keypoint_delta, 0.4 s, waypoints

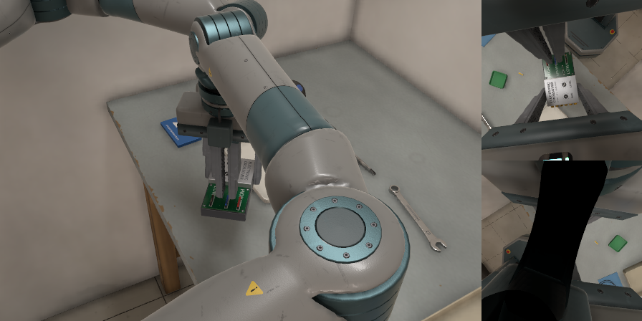R -20 556 557, 0 100 0, 98 0 -17, 8. L -11 593 634, -5 97 -25, -98 0 18, 75. Camera 713, 0 66 75, 100 0 0

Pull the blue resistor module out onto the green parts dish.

R501516500493500500502500499 L500499500510500498490500502
